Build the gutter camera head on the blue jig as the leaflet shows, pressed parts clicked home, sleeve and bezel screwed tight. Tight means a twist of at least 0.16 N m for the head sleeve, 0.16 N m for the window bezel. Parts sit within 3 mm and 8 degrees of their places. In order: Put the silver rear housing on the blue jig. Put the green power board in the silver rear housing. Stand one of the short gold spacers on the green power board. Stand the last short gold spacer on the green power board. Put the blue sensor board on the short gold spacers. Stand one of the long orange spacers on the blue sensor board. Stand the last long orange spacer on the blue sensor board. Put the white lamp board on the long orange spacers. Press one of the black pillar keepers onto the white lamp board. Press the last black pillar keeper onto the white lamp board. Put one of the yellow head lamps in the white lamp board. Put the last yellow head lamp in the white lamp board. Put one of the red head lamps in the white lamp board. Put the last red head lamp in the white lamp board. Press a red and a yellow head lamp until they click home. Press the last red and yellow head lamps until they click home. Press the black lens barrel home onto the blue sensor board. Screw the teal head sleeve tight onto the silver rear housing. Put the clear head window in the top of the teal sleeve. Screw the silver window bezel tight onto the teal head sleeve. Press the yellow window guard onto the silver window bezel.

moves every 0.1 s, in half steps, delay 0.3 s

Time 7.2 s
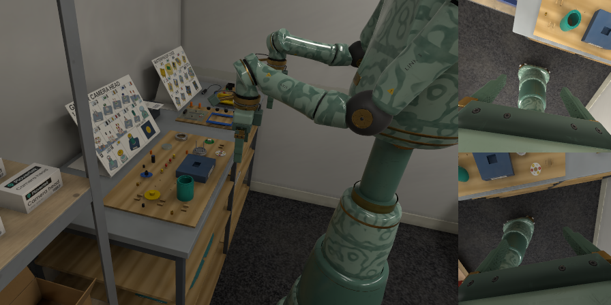C530 R548601536500600500519501598110e620551538 L517603445500600500519500598110e575552401

hold
R500504500 L500504500
R500512500e499506514 L500512500e500514500
R500526500e501516525 L502526499e500530500
R500538500e499526526 L502540499e502542499
R500548500e500530523 L500548500e499542498
R502552499e500530521 L500552500e499542498
R502546499e500530516 L499546498e499542498
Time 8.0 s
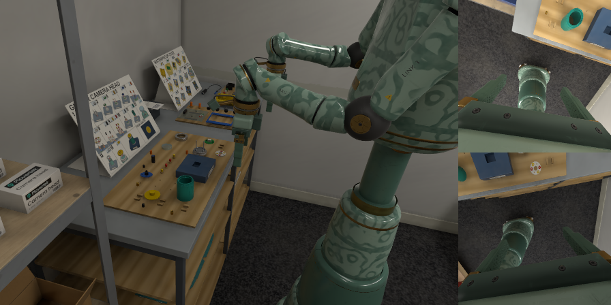C530 R548605536500600500519500598110e620553540 L517607445500600500519500598110e575555401

R500540500e499532514 L500540500e500542500
R500542500e497532515 L500542500e500542500
R500542500e497532515 L500542500e500542500
R500540500e499532514 L502540499e500542500
R502538499e499532514 L502538499e500542500
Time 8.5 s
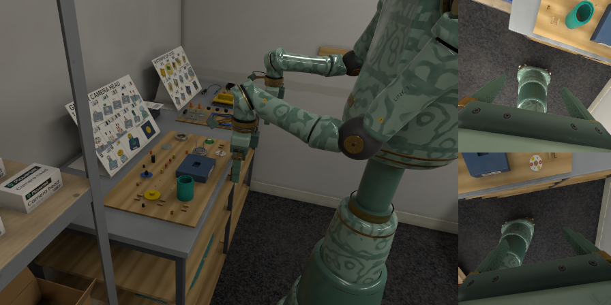C530 R548618536500600500519501598110e620561545 L517620445500600500519500598110e575566401

R502540499e497530515 L502542499e500542500
R500540500e497530515 L500542500e500542500
R500540500e496530516 L500540500e500542500
R500538500e495528519 L500538500e501542502
R500532500e494524522 L500532500e502542503
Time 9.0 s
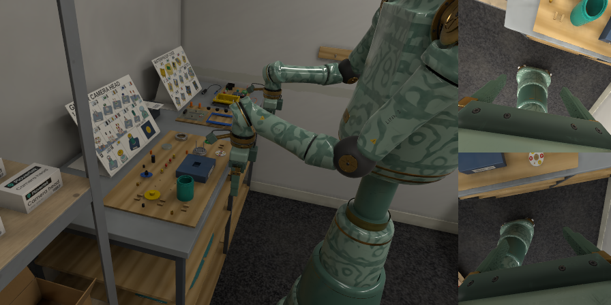C530 R548630536500600499519501598110e619569549 L517632445500600500519500598110e575578401

R500520500e493514525 L502520499e502536503
R500508500e495500519 L502508499
Re497494511
hold
hold
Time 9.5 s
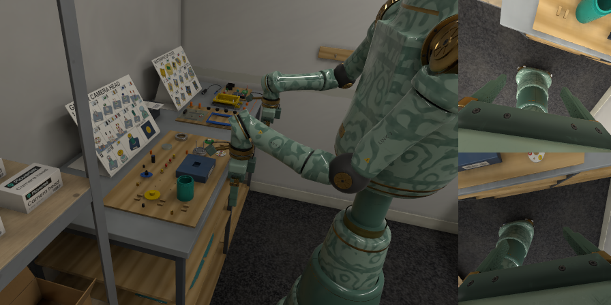C530 R548638536500600500519501598110e618576554 L517640445500600500519500598110e576589401

hold
L500500500
Re501506502 Le502508503
Re501512506 Le503516505
hold
Re500506504 Le502510503
hold
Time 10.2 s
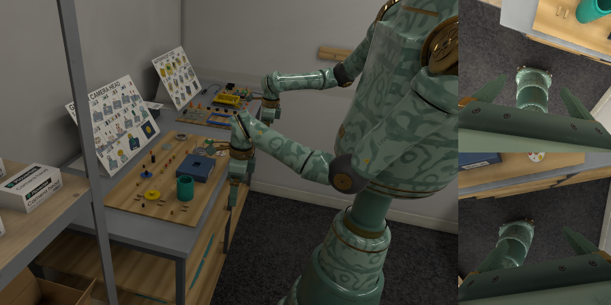C530 R548638536500600499519501598110e617575556 L517639445500600500519500598110e576590401

hold
hold
hold
Le493500492
L500500500e476498470
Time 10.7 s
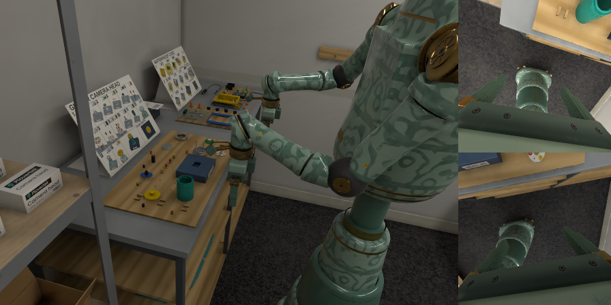C530 R548638536499600499519501598110e617577557 L517639445500600500519500598110e576592402

Le459494450
L497498499e451486443
Le446480443
Le444474447
L501498502e443468450
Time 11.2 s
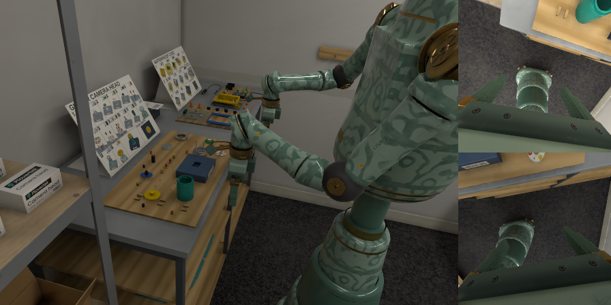C530 R548638536500600499519501598110e617577557 L517640445499600500519500598110e571592397

Le443460457
L500498500502500499500e443456461
Le444452468
L500498500e446448474
Le448446482
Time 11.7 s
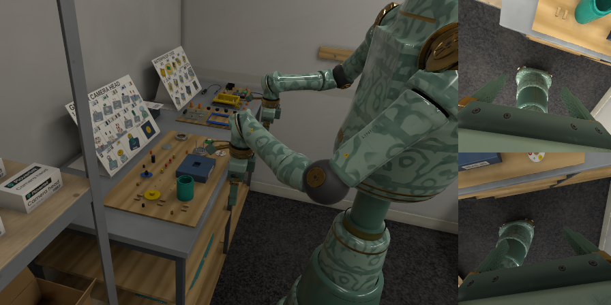C530 R548638536500600499519501598110e617577557 L517640445499600500519501598110e557584384

Le451444487
R499488503 L501490495e465458488
R498474508 L502478487e484474479
R496448516 L504460475
R493422525 L507440459
